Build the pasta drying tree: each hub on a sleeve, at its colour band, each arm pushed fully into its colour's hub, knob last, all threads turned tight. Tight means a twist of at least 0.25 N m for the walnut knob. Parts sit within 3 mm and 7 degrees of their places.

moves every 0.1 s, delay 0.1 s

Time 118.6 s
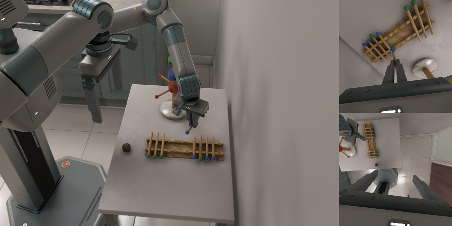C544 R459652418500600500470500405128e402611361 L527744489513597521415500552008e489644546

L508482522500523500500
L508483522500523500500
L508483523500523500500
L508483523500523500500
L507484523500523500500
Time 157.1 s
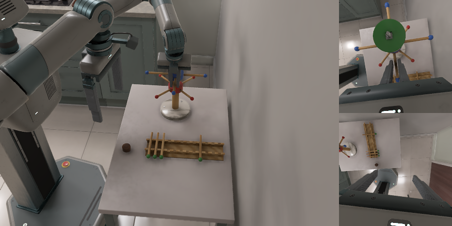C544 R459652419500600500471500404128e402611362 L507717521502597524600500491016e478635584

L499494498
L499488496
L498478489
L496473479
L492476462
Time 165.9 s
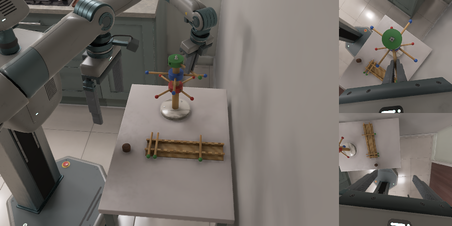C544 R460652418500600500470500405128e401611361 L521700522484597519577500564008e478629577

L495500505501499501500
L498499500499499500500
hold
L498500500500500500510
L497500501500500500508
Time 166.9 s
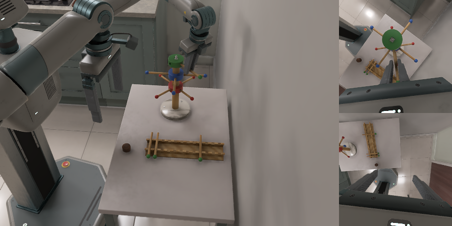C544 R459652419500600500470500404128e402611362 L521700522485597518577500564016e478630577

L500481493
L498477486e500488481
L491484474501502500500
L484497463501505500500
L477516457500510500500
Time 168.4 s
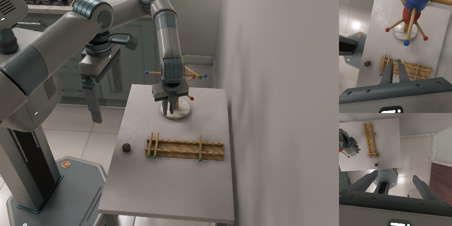C544 R459652418500600500470500405128e402611361 L499730488495597524597499526016e486637552

L474553478499516500500
L478550481500516500500
L483543485500515500500
L490532490500513500500
L494522495499510500500
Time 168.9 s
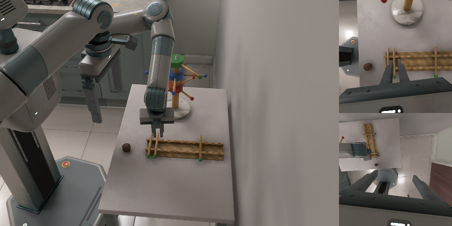C544 R459652418500600500470500404128e402611361 L489752479500597525600499502016e490649539

L498511499
hold
hold
hold
hold
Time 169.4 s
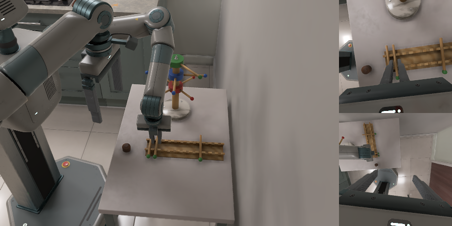C544 R459652418500600500470500404128e402611361 L488758477503597524600499493016e491653536

hold
hold
L500499501
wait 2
L499503502500501501500
L498507502
L498513502
L499517501
L499517501
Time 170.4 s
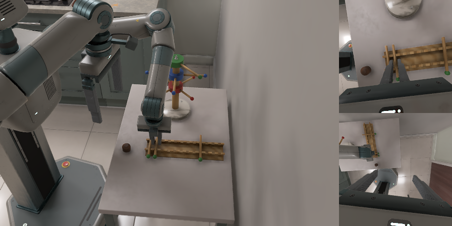C544 R459652418500600500470500404128e402611361 L488761478502597524600500492016e491655537

L499513500
L499507500
hold
hold
L499499501500500500484
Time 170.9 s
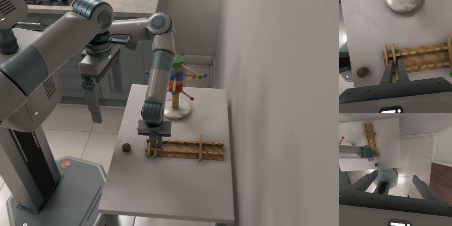C544 R459652418500600500470500404128e402611361 L488766478502597524600500492016e492658536

Le500499498
hold
hold
L500498501
L500494501
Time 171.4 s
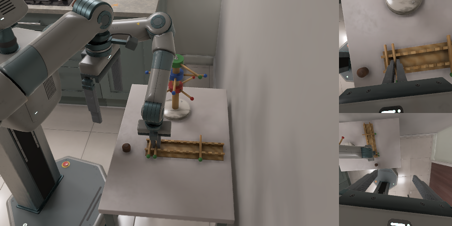C544 R459652418500600500470500404128e402611361 L488766478502597524600500492008e492658535

L500488501
L499476503
L497465506500501500500
L496455513500504500500
L495450520500508500500e492466524
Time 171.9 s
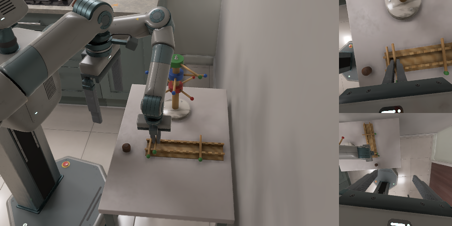C544 R459652418500600500470500404128e402611361 L487757479502597524600500491008e491653538

L494448527501513500500
L493448529501518500500
L493450532501520501500
L494451533501521501500
L495451534501521501500
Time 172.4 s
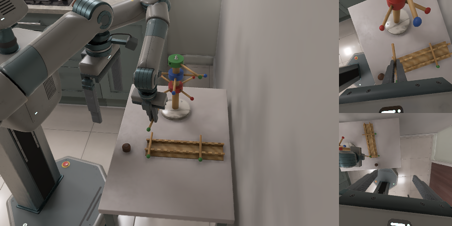C544 R459652418500600500470500404128e402611361 L485735490508597523595500469008e487638551

L496451534500522500500e481475545
L497452535500522500500e479477547
L498453536500522500500
L500454536501521500500
L502455537501521500500
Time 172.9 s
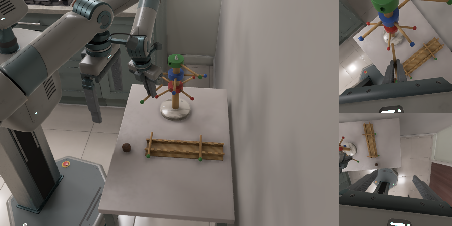C544 R459652418500600500470500404128e402611361 L484715505515597518579499439008e478628573

L506461535501518500500
L509468533501514500500
L510479525e486501527
L509489517501503500500
L506496508
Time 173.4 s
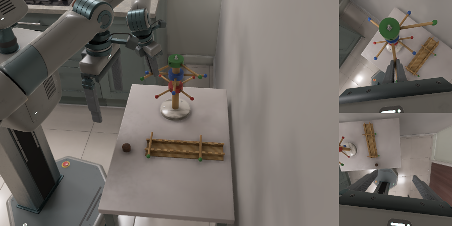C544 R459652419500600500470500405128e402611361 L487700519518597515564500423008e469626592

hold
hold
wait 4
L498499499
hold
hold
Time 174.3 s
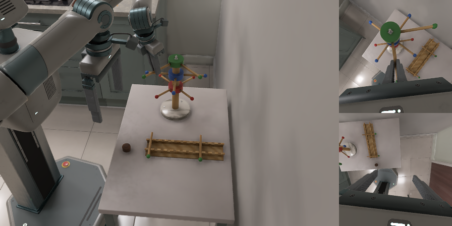C544 R459652419500600500470500404128e402611361 L489700521518597516564500423008e468626594

hold
L500499501
L501499503
L503499505500500499500
L505499506
L507499507501499499500
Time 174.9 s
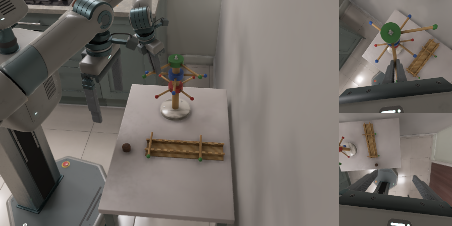C544 R459652419500600500470500404128e402611361 L489700521518597516564500423008e468627595

L509499509
L512499511
L513499513
L514499513502500497500
L513499513
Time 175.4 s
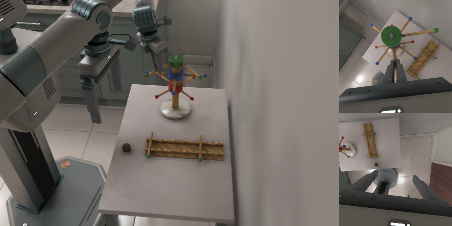C544 R459652418500600500470500405128e402611361 L492700523518597516564501424008e468629597

L510499510
L507499508502499497500
hold
hold
hold
L503499504501500498500
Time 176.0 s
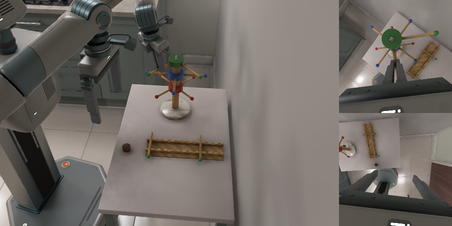C544 R459652418500600500470500405128e402611361 L493700525518597516564500423008e467630598

L500499501500500499500
L499499500
L499499501500500500510
L499499501500500500508
L498498500
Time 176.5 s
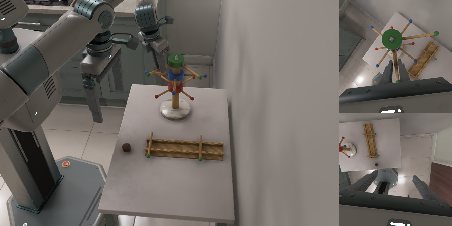C544 R459652419500600500470500404128e402611362 L493700525518597516564500423017e467629598

L497493498e498494498
L496487496
L496479490
L495476481
L495484467500497500500
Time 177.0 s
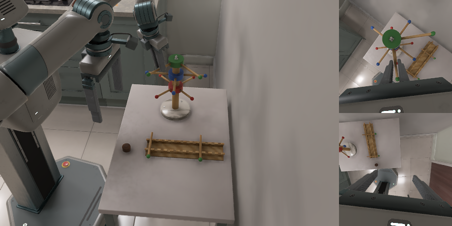C544 R459652419500600500470500405128e402611362 L493697524518597515564500423016e466627597

L495500455500493500500e516485453
L494523452500488500500e522493446
L493541454500485500500e525502446
L491554461500482500500e526512449
L490558466499482499500e525517452
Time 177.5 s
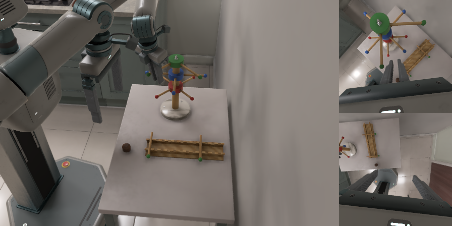C544 R459652418500600500470500405128e402611362 L490702505515597518575501433016e473622578

L488560470499481499500e524523454
L488560470499482499500e522525454
L487561470499482500500e521529453
L488561469499482500500e519532453
L487561470499481500500e518536454
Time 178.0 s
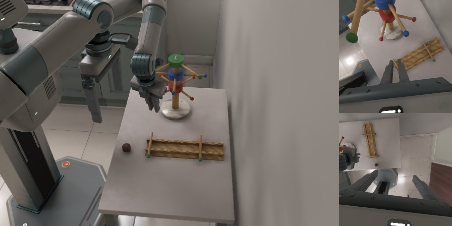C544 R459652418500600500470500404128e402611362 L486728491510597522590500457016e483631557

L487560471499481500500e515537455
L489556475499482500500
L491549480499482500500
L494537487499485500500
L496525494499488499500
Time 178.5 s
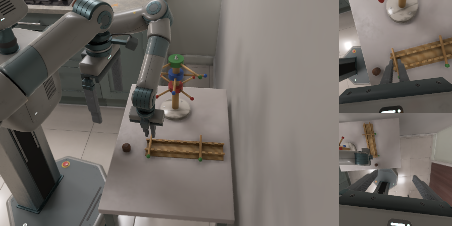C544 R459652418500600500470500404128e402611361 L481753479503597524599501484016e489646538

L498513498
hold
L499500501500499500500
hold
hold
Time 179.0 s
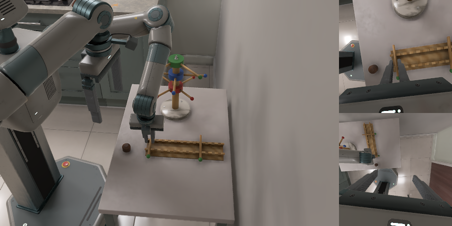C544 R459652418500600500470500404128e402611361 L481758478502597524600500492016e490651535

L500502501
L500506501
L500513501
L500517500
L499517500
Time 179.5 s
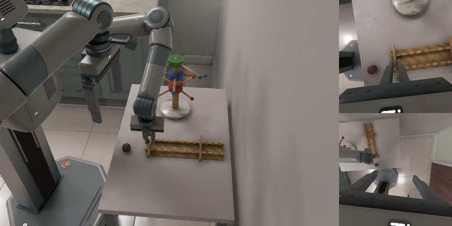C544 R459652418500600500470500405128e402611361 L481761478502597524600500492016e491652535

L499513500
L499507501
hold
hold
L499499501500500500484
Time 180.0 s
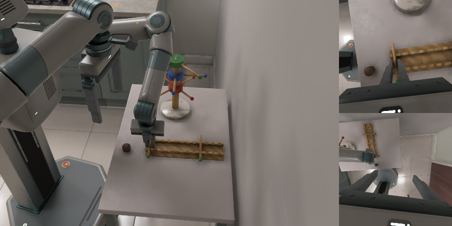C544 R459652418500600500470500404128e402611361 L481766478502597524600500492016e491656534

hold
hold
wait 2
L499494500
L499487500
L500477501
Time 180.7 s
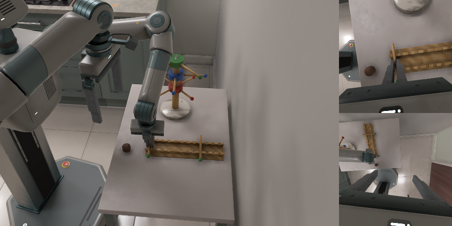C544 R459652418500600500470500404128e402611361 L481765478502597524600500492008e491656534

L502470503e496479507
L504462505500496500500
L507458508500491500500
L508455510500485500500
L510455512500480500500
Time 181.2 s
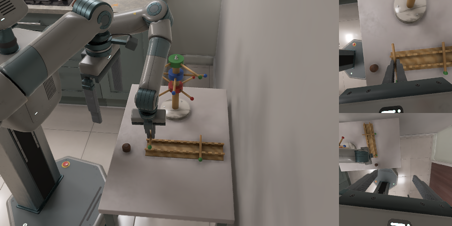C544 R459652418500600500470500404128e402611361 L483750480500597524600500498008e490647538

L511455514500477500500
L512457515500476500500
L512458516500476500500
L514458517500476500500e491480523
L514459518500476500500e490480522
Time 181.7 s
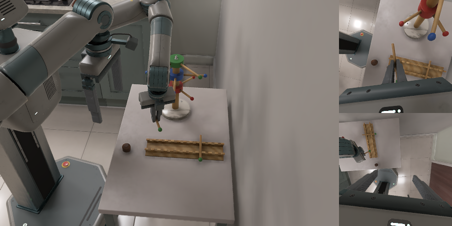C544 R459652418500600500470500405128e402611361 L488732486492597522595500532008e486637549

L516460520501476500500
L516462521501476500500
L518463522501476500500
L518464523500476500500
L519465524500476500500
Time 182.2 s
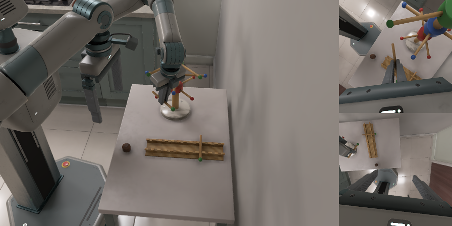C544 R459652418500600500470500404128e402611361 L495715494484597518577500564008e482629560

L520466526500476500500
L521468526500476500500
L521470527501476500500e490491518
L521471529501476500500e491492517
L522473530501476500500e491493516
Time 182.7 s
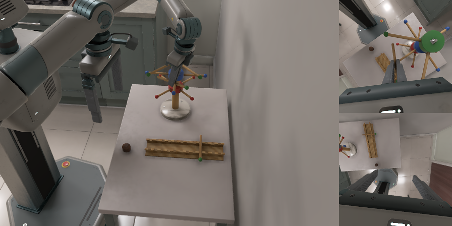C544 R459652419500600500470500404128e402611361 L505701506479597511548501588008e477625571

L522474531500476500500
L523478532500476500500
L524479533500476500500
L524482535501476500500
L524485536501476500500
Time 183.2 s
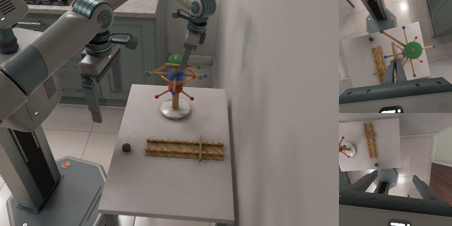C544 R459652419500600500470500404128e402611361 L515691519475597502513501599008e473623579

L524488536501477499500
L523491537501477499500
L523495539501476499500e497504512
L522499539500476500500e499510514
L520505540500476500500e500517518
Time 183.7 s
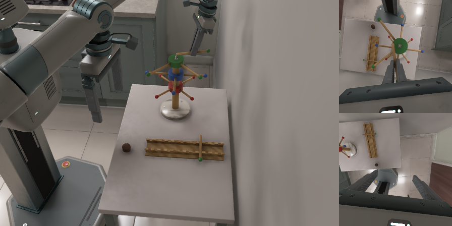C544 R459652419500600500470500404128e402611361 L526687536476597494477500597008e471625587

L518510539500476500500
L514516539501476500500
L510521536501477500500e497524525
L501526528501480500500e495524527
L493527519500485499500
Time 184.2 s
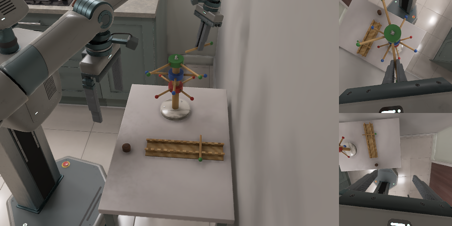C544 R459652419500600500470500404128e402611361 L533693553479597486444500583008e470632596

L487519507500491499500
L486510498
L489502495
hold
hold
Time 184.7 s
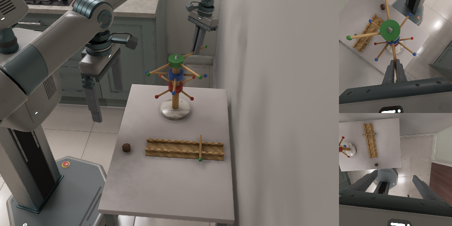C544 R459652419500600500470500404128e402611361 L529700555482597484436500577008e466637606

hold
hold
L497498497
L495498495
L494498494
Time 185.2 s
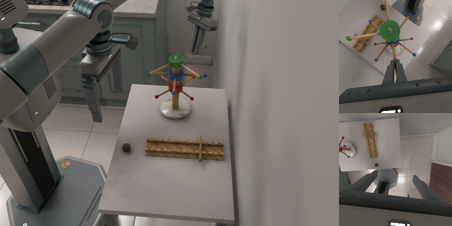C544 R459652419500600500470500404128e402611361 L529700555481597484436500577008e466637606

L494498494
L493498494500500501500
L491499493499500502500
L490499491
L487499489
